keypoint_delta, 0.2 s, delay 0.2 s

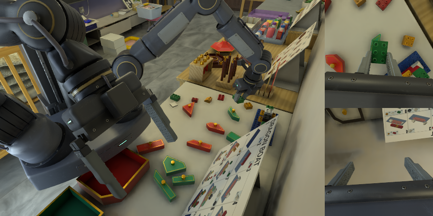R -33 255 197, 51 77 -38, 60 0 80, 110. L 336 581 778, -9 96 28, 96 1 27, 30. Base. Camera 692, -2 63 78, 100 3 0

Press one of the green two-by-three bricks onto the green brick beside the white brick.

R500500500 L569496486510500483568501521 B500500500
